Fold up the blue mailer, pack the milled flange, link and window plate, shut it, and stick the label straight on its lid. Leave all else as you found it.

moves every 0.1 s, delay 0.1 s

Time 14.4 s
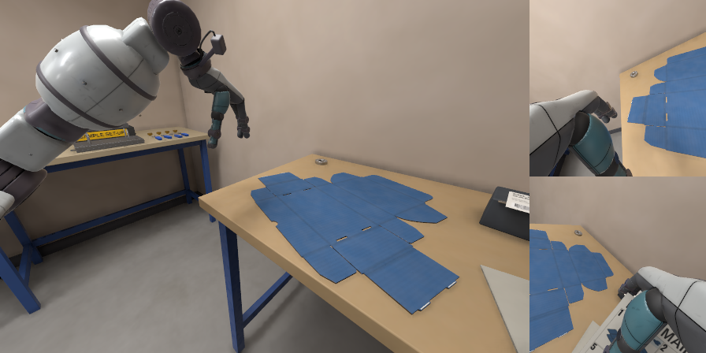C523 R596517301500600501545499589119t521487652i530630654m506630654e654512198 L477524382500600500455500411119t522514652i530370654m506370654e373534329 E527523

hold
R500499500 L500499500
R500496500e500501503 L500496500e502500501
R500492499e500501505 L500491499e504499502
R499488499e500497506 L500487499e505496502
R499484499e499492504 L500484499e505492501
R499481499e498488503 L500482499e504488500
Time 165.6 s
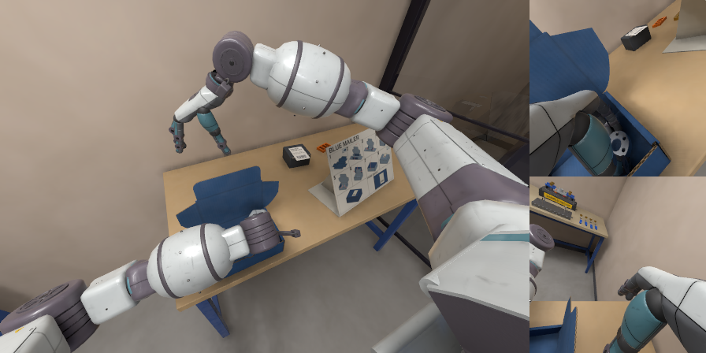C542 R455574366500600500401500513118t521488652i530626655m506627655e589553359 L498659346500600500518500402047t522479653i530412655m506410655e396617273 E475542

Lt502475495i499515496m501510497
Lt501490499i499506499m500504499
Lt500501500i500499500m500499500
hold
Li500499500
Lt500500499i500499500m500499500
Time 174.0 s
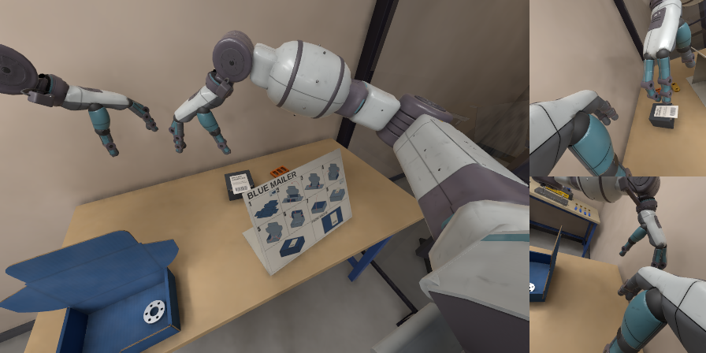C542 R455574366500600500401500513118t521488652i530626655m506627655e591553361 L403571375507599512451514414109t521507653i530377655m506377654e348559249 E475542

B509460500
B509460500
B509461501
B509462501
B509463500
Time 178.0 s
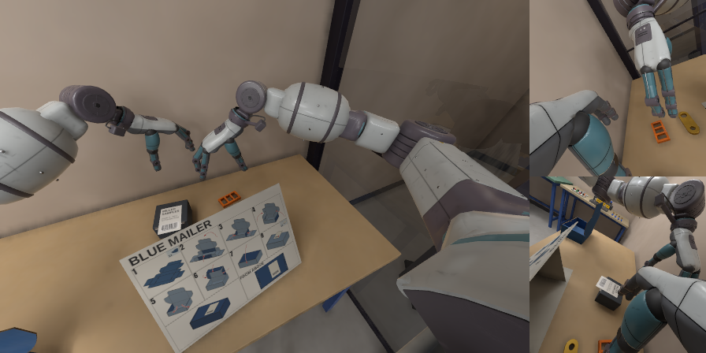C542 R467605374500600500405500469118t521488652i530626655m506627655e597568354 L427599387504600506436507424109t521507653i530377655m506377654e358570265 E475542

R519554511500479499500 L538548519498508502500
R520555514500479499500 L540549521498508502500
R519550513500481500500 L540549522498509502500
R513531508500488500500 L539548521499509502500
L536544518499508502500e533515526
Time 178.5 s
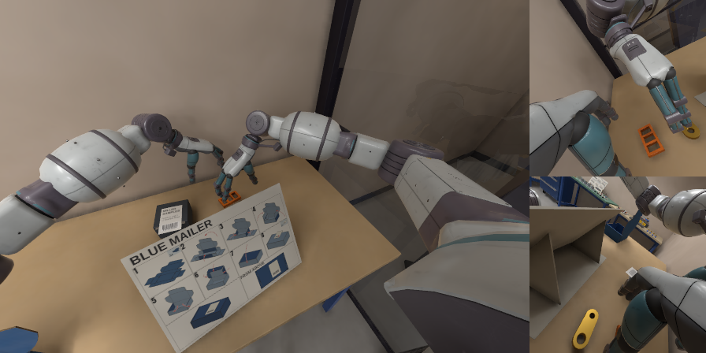C542 R477631380499600500420499439118t521488652i530626655m506627655e595579351 L448626397502600500424501435109t521507653i530377655m506377654e376581281 E475542

R500499499 L523526509
L508508502
L499500499501500500500
hold
hold
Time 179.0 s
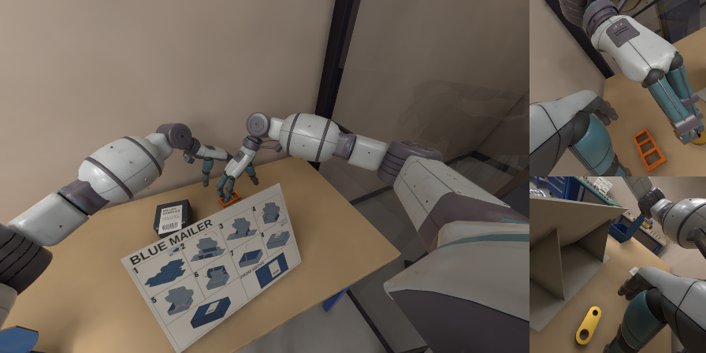C542 R477630380500600500421500439118t521488652i530626655m506627655e595579352 L453632400500600500422500438109t521507653i530377655m506377654e381583286 E475542

hold
hold
L500500501
R501499501 L500500501
hold
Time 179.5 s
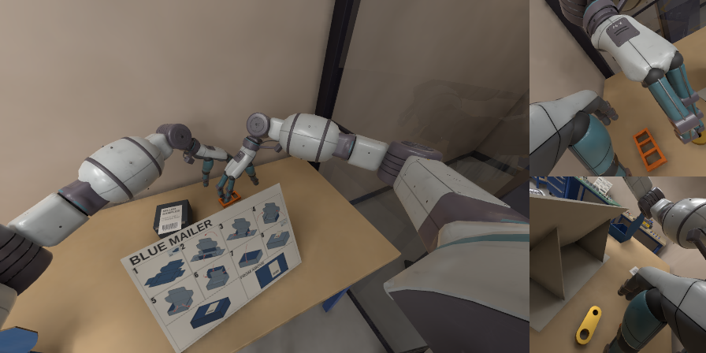C542 R477630380500600500421500439118t521488652i530626655m506627655e595579352 L453632400500600500422500438109t521507653i530377655m506377654e381583285 E475542

hold
hold
R502518492e504503497 L507517496
R504535485 L514534492
R506544482 L518544489
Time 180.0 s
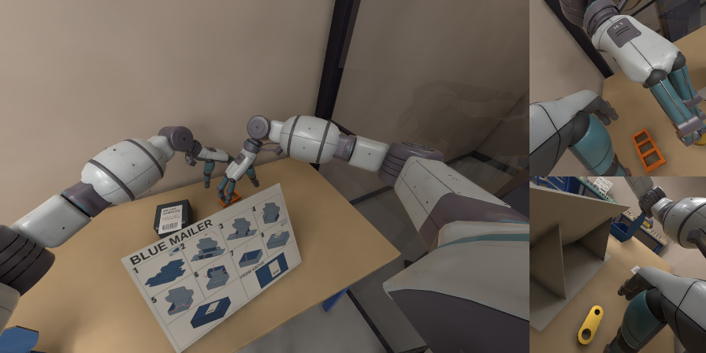C542 R478638378500600500421500439118t521488652i530626655m506627655e597581351 L456640399500600500422500438109t521507653i530377655m506377654e383587285 E475542

R506539485 L516539492
R504535489 L511536494
R502533492t500503501i500500499m500498500 L507535496t500498500i500501500m500502500e507514497
R501527497t500506501i500497500m500495500 L503527498t500495500i500505500m500505500
R500520500t500509501i500494500m500492500e498505498 L500519500t500492500i500508500m500509500
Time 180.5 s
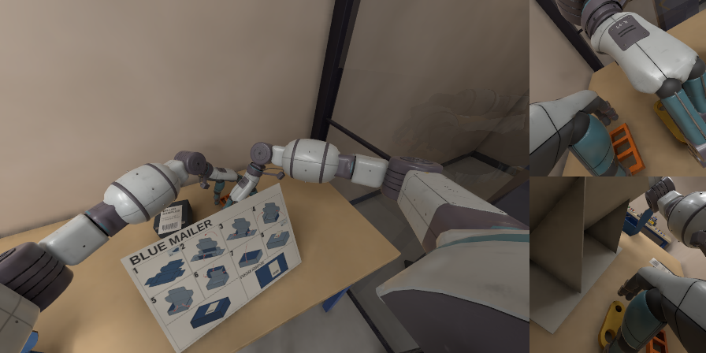C542 R480656372500600500421500439112t521491653i530622656m506625655e599588346 L462658396500600500422500438105t522504653i530379655m506379654e386596283 E475542

R500512500t500510500i500494499m500490500e499501500 L499512500t500490500i500510500m500510500
Rt500510500i500507498m500489500 Lt500490500i500510500m500511501
Rt500504501i500503500m500499500 Lt500503500i500504500m500506501
Rt500514502i500493502m500497500 Li500499500m500505500
Rt501528501i499479504m501492500 Lm500505500
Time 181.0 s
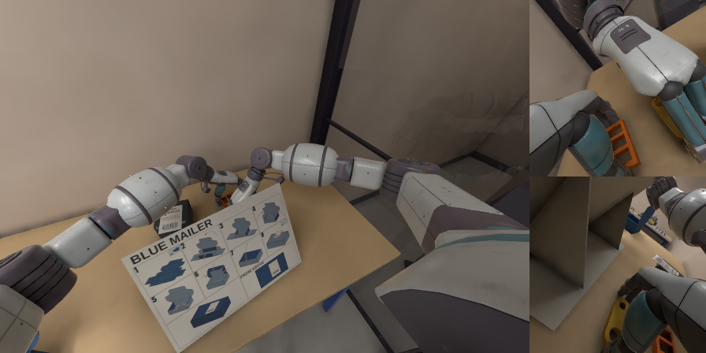C542 R479659373500600500421500439099t521502654i530624655m505618654e598589347 L462660397501600501422501438090t521499653i530389655m506388654e386597283 E475542

Rt501531500i499480503m500489500 L499505499t500485500i500508500m500504500
Rt501532498i499481502m500485500 Lt501469500i499518500m500508500
R499499500i500480501 L499502499t502458497i499525499m500512499
R499485500 L499488500m500512499
R500468501m501487500 L499471500i500525498m500514499
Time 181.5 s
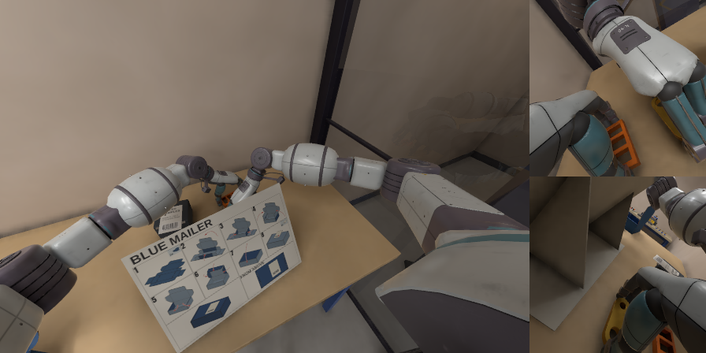C542 R480657372500600500421500439091t522505655i530616657m505617655e599588346 L462659395500600500422500438084t521495654i529391655m506390654e386596282 E475542

R499455502i499482501 L499456501
R500457499 L501458499t502463496e494479505
R500475497 L501478498
L500492500
hold
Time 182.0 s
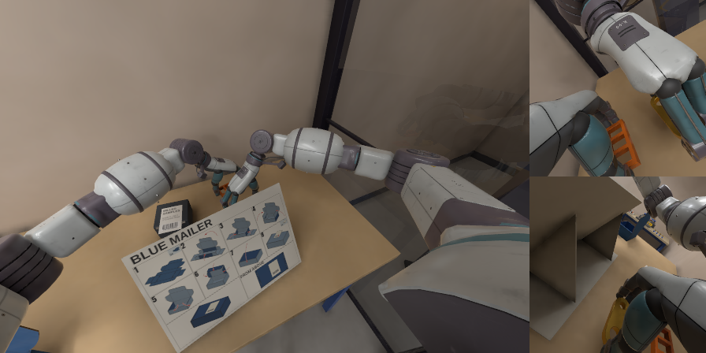C542 R480642373500600501421500439091t522505655i530616657m505617655e600583349 L462644396500600500422500438084t521495654i530391655m506391654e383590285 E475542

Lt502464496i500524498m500513498
Lt502465497i500523499m500512499
R500498499 Lt502466498i500522499
R500499498 L500500497t502468498i499521499m500511499
R499499498 Lt502469498i499520499
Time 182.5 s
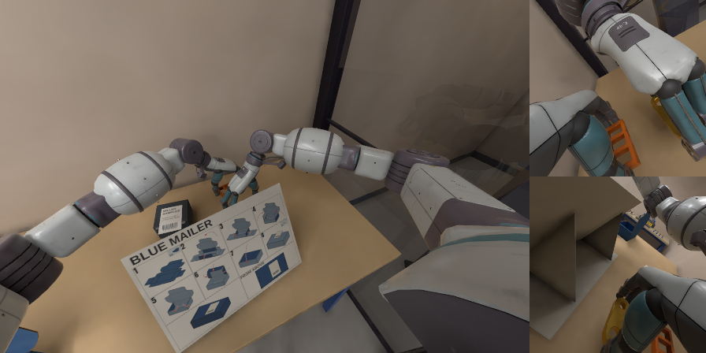C542 R479642372500600500421500439091t522505655i530616657m505617655e600582348 L462643396500600500422500438084t521495653i530391655m506391654e383589284 E475542

L499501499
hold
Lt501470498m501510499
hold
R500486499 L500488499i500519499
R500463500e503484505 L498468498t501471498
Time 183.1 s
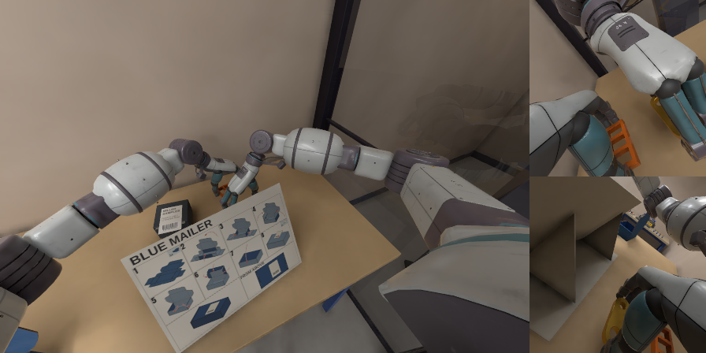C542 R479641372500600500421500439091t522505655i530616657m505617655e600582348 L461643395500600500422500438084t521495653i530391655m506390654e382589284 E475542

R500445501e503477507 L496451498
R501441500e501477506 L495448497
R500443498e499479506 L493452495
R499441500e498478507 L488453494
R498443503e495479508 L481458491
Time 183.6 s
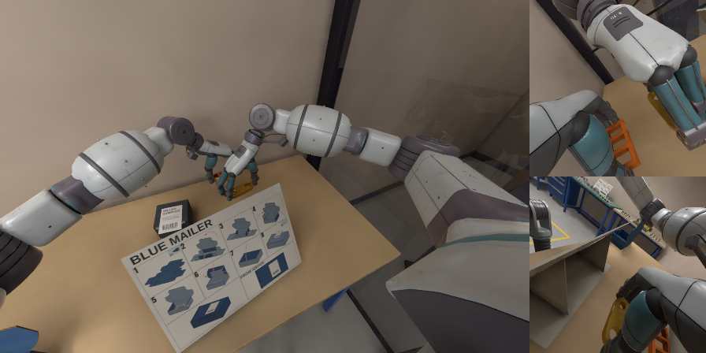C542 R479616372500600501421500439091t522505655i530616657m505617655e601573351 L459621395500600501422501438084t521495653i530391655m506390654e378579285 E475542

R497444507499501500500e492479509 L474462488
R495444512500505500500e491478509 L468464485
R493446518500510500500e490478509 L463467482
R492447524500513500500e488477509 L460469480499499500500t501472499i500518499m500510499
R491448528500513500500e485476509 L458471480
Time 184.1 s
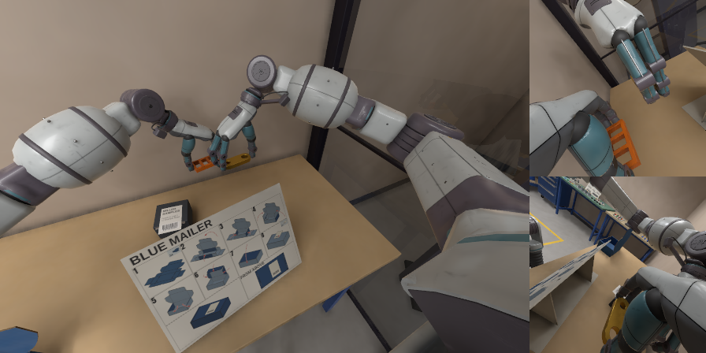C542 R478587377500600500416500445091t522505655i530616657m505617655e598561355 L445601387500600501422501438084t521495653i530391655m506390654e368570277 E475542

R492459522500510500500 L458470480
R495480511500505500500 L458471480
L458472480499499500500e480486476
L459471480e481484476
L459469480e483484477
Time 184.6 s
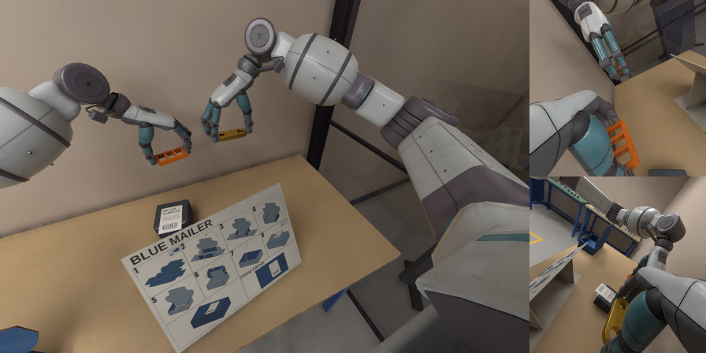C542 R475571385500600499409500458091t522505655i530616657m505617655e593554358 L423586377500600500423500437084t521496653i530392655m506391654e356563264 E475542

Rt501531498i498482501m502487499 L459470480t502471498i499518499e485486477
L467478484
L483488493
hold
hold
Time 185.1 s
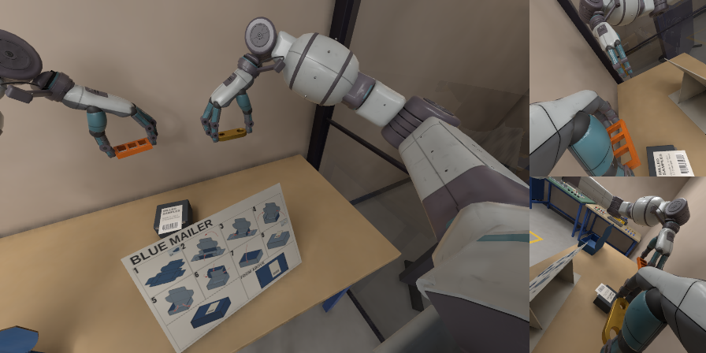C542 R475571385500600500409500458091t522505655i530616656m505617655e593554358 L405573368500600501423501436084t521496653i530392655m506391654e350557254 E475542

Lt502472499
Lm500509499
L500500498500499500500t501473499i500517499
B499501500
B498504500
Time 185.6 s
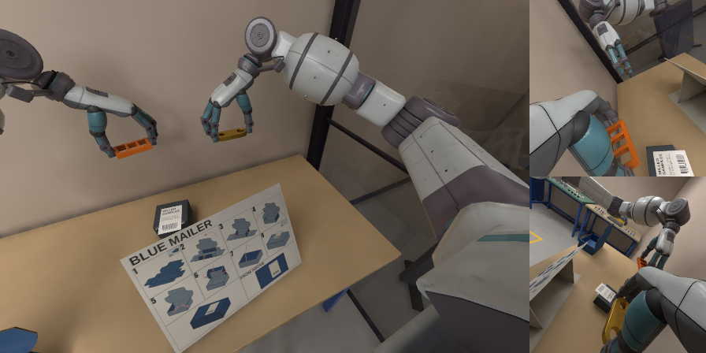C542 R475571385500600500409500458091t522505655i530616656m505617655e593554358 L405573368500600500423500436084t521496653i530391655m506391654e349557254 E475542

B496506500
L499499499 B494509500
B492511500
B491514500
B490516500
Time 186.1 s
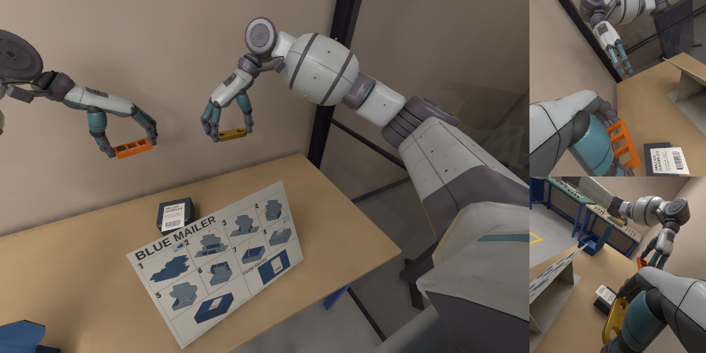C542 R475571385500600500409500458091t522505655i530616656m505617655e592554357 L405573368500600500423500436084t521496653i530391655m506391654e349557253 E475542

B488518499
B486520499
B485523500
B484525500
B482527499
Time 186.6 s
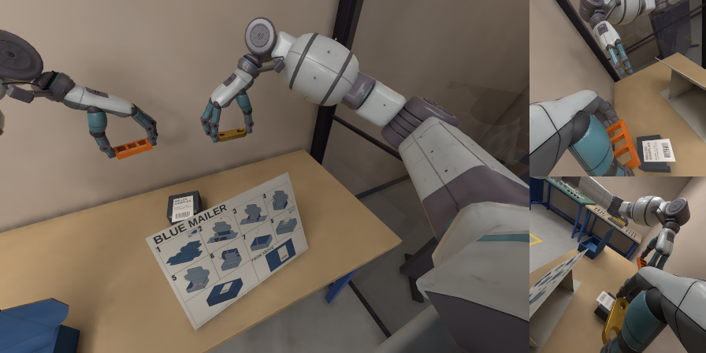C542 R475571385500600500409500458091t522505655i530616656m505617655e592554357 L405573368500600500423500436084t521496653i530391655m506391654e349557254 E475542

B481528499
B480530500
B479532500
B477534499
B476535499
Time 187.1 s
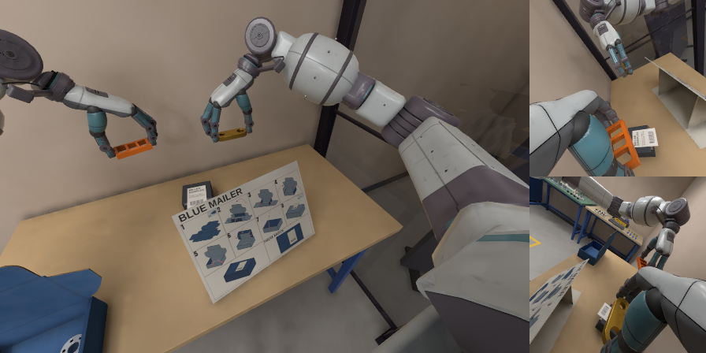C542 R475571385500600500409500458091t522505655i530616656m505617655e593554358 L405573368500600500423500436084t521496653i530391655m506391654e349557254 E475542

B476536500
B475537500
B474539499
B474539499
R500498499 B474540499
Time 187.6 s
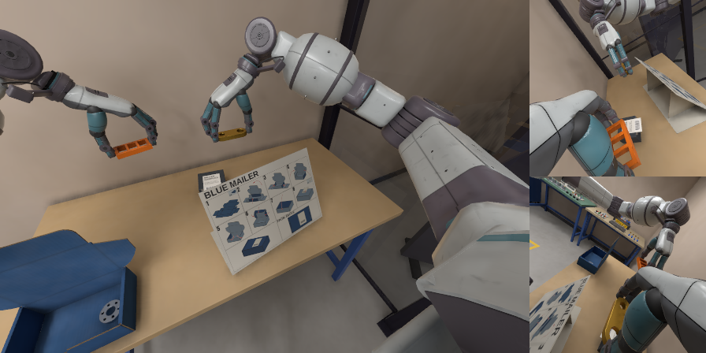C542 R475571385500600500409500458091t522505655i530616656m505617655e591554356 L405573368500600500423500436084t521496653i530391655m506391654e348557252 E475542

B473540500
B473541500
B473541499
B473541499
B473541499
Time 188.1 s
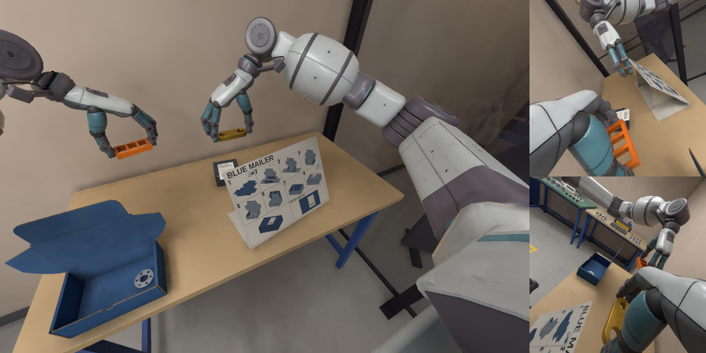C542 R475571385500600500409500458091t522505655i530616656m505617655e593554358 L405573368500600500423500436084t521496653i530391655m506391654e349557254 E475542

B473541500
B473540499
B473539499
B474539499
B475538500
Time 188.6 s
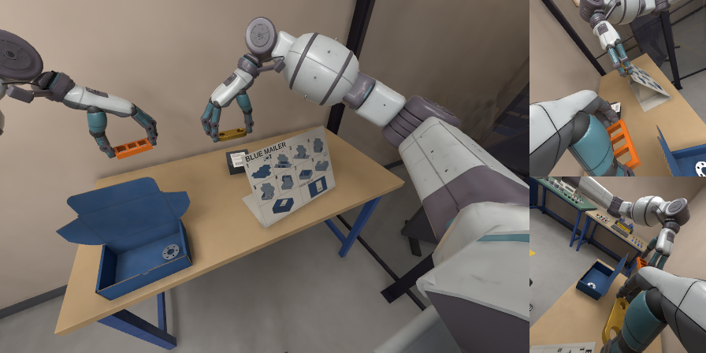C542 R475571385500600500409500458091t522505655i530616656m505617655e592554356 L405573368500600500423500436084t521496653i530391655m506391654e348557252 E475542

B475537500
B476536500
B477535499
B478533499
B479531499
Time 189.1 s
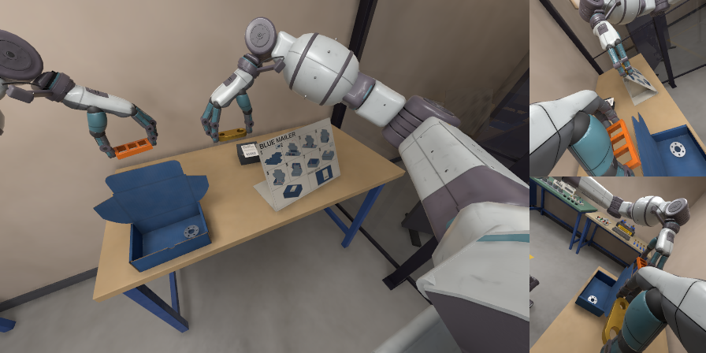C542 R475571385500600500409500458091t522505655i530616656m505617655e593554358 L405573368500600500423500436084t521496653i530391655m506391654e350557254 E475542

B480530500
B482528500
B483526500
B484524499
B485522499
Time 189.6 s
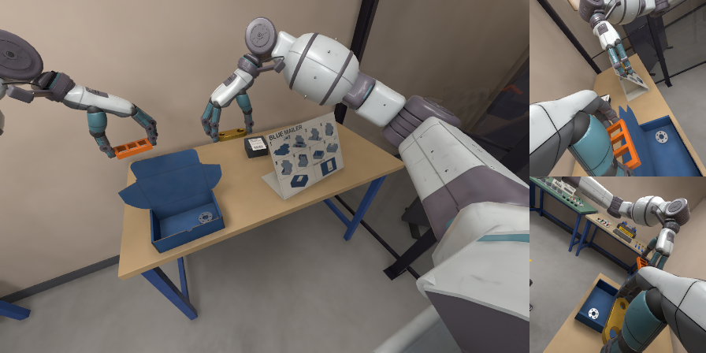C542 R475571385500600500409500458091t522505655i530616656m505617655e593554358 L405573368500600500423500436084t521496653i530391655m506391654e350557254 E475542

B487520500
B488517500
B490515500
B492513500
B493510500
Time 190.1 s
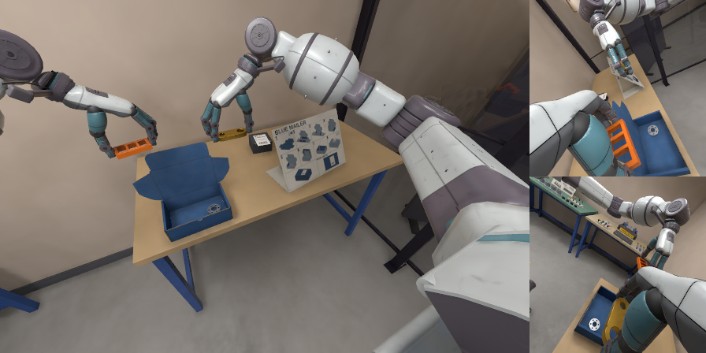C542 R475571385500600500409500458091t522505655i530616656m505617655e593554358 L405573368500600500423500436084t521496653i530391655m506391654e350557254 E475542

B495508500
B497505500
hold
hold
hold
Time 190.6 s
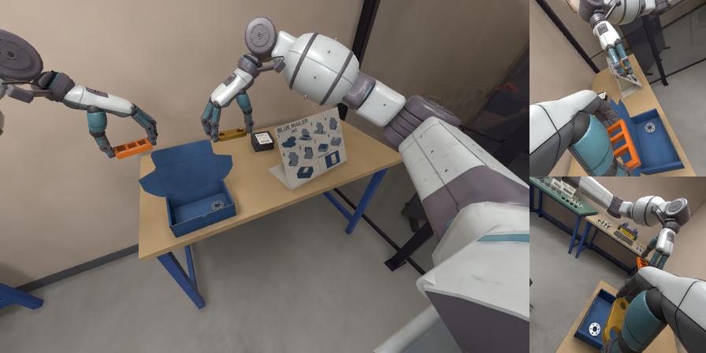C542 R475571385500600500409500458091t522505655i530616656m505617655e593554358 L405573368500600500423500436084t521496653i530391655m506391654e350557254 E475542

hold
hold
hold
L508522503
L517545507
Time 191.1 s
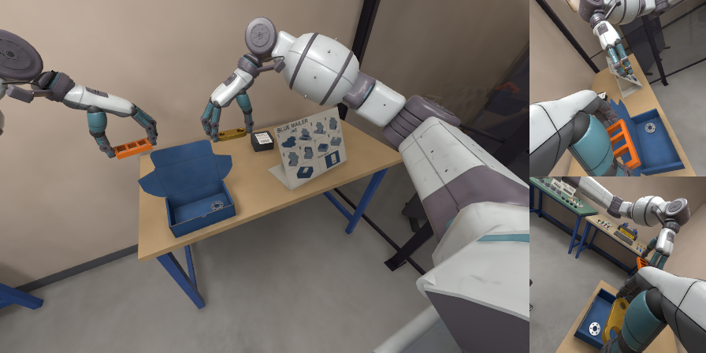C542 R475571385500600500409500458091t522505655i530616656m505617655e593554358 L405573368500600500423500436084t521496653i530391655m506391654e349557254 E475542

L522558509500499500500
L521553510e506523503
L521552508e507521503
Rt500531498i497481501m502487500 L521553507e509524504
L521554507501499500500e510526505
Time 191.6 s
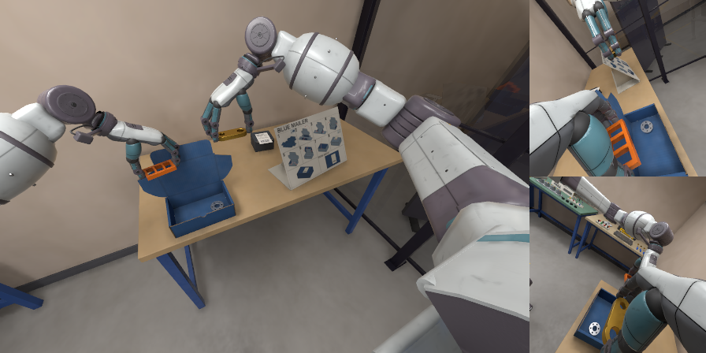C542 R475571385500600500409500458091t522505655i530616656m505617655e593554358 L415600372500600500424500435084t521496653i530391655m506391654e353569256 E475542

L520554508e511525505
L519554509e512525506
L515552510e513524506
L507550510e512523505
L501547510e511520503
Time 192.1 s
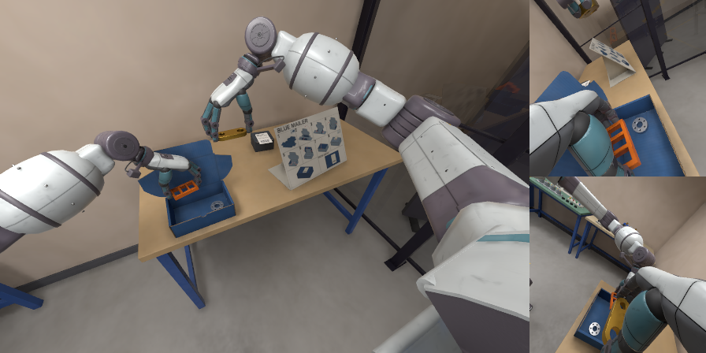C542 R475571385500600500409500458091t521505655i529616656m505617655e593554358 L426631378500600500425500434084t521496653i530391655m506391654e360585260 E475542

L498542507
L498539503
L498537501500499500500
L500534500
L501526500
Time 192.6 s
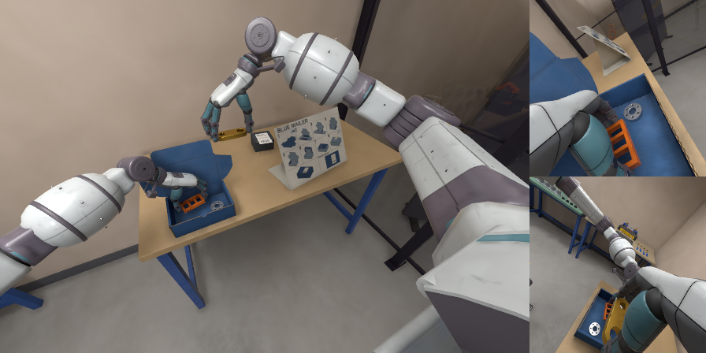C542 R475571385500600500409500458091t521505655i529616656m505617655e593554358 L425651381500600500425500434084t521496653i530391655m506391654e364592260 E475542

L500518500
L500509499
hold
hold
Lt500474499i500516500
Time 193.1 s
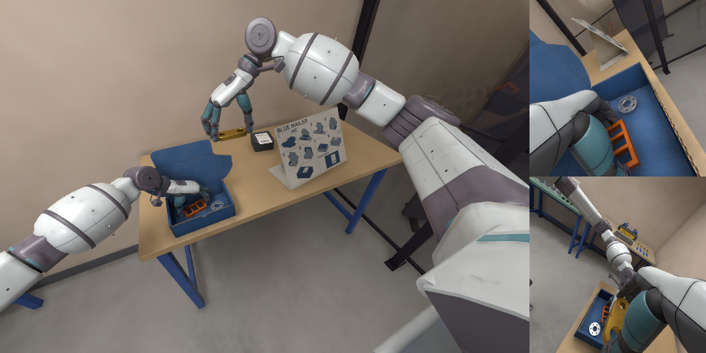C542 R475571385500600500409500458091t521505655i529616656m505617655e593554358 L425659381501600501425501434084t521496653i530392654m506391654e366596260 E475542

L500500500500500500500
hold
hold
hold
hold
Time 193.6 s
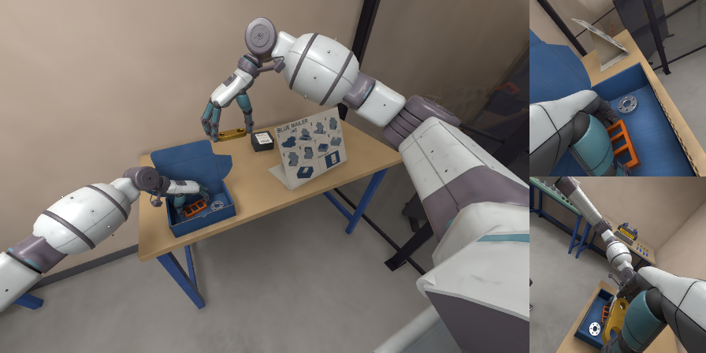C542 R475571385500600500409500458091t521505655i529616656m505617655e593554358 L425659381501600501425501433084t521496653i530392655m506391654e366596260 E475542

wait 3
Lt501475500m500508499
Lt500488500i500507500m500504499
Lt500501500i500499500m500500501
Lm500499500
Li500499500
Lt500499500i500499500m500498500
Lt500501500i500498500m500498500
Lt500504500i500494500m500493500
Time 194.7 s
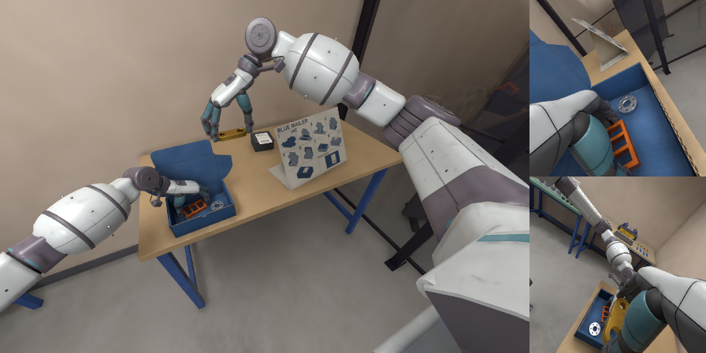C542 R475571385500600500409500458091t521505655i529616656m505617655e593554358 L425659381501600501425501433089t521498653i530389655m506389654e366596259 E475542

Lt500505500i500494500m500492500
Lt500502500m500493500
Lt500499500m500496500
hold
Lm500499501
hold
Lm500500501
L500490500
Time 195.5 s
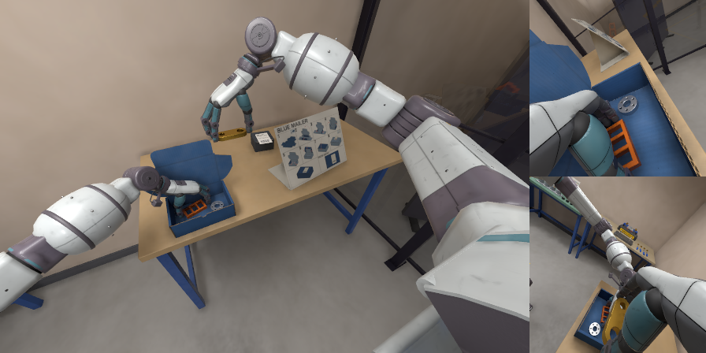C542 R475571385500600500409500458091t521505655i529616656m505617655e593554358 L425659381501600501425501433099t521501653i530383655m506381655e366596260 E475542

L500474500499500501500m500501500
L499460500m500502500
L500457499
R494510496 L502457493
R483525491 L505456485e486480494
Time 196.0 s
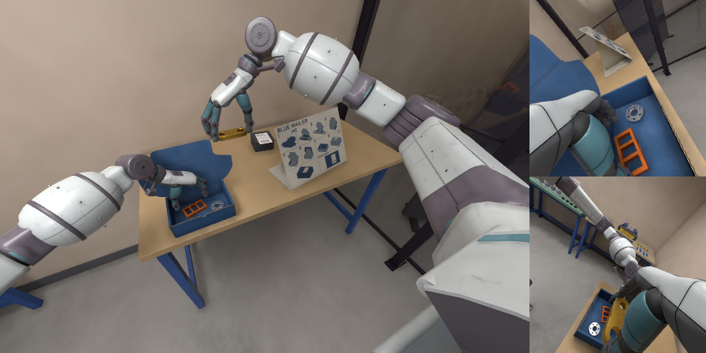C542 R475571385500600500409500458091t521505655i529616656m505617655e592555358 L425643381500600500425500433098t521501653i530383655m506382655e362589260 E475542

R475536488500499500500 L497463477499495499500
R473538487 L483474473498488497500
R473537486500499500500 L468485469498481496500
R473537485e485515502 L460491466497477496500t500499500m500499499
R474536486501499500500e485514501 L458495467497476495500t500496500i500504500m500503499
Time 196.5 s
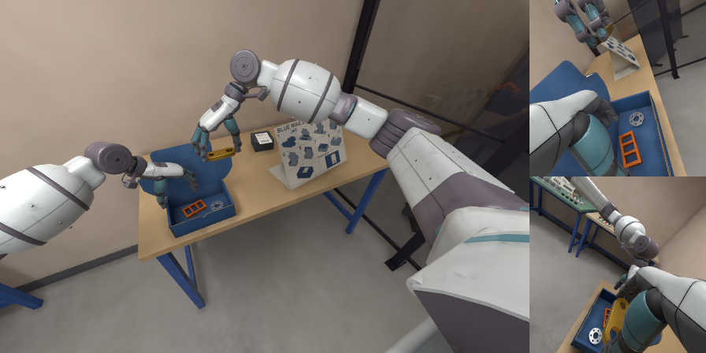C542 R462590379500600499410500456091t521505655i529616656m505617655e585564359 L418628367503600499441501419098t521501653i530383655m506382655e351582242 E475542

R475537486e484516501 L460496470496476495500t500492500i500507500m500506500
R475538486500499501500e484518500 L465497475496476494500t500490500i500510500m500510500
R475539485e484519500 L469498479496476494500t500489500i500510500m500511500
R475536486e483518499 L471497482496476494500t500489500i500511500m500511500
R475537484e482518499 L472497483495476494500t500490500i500510500m500511500
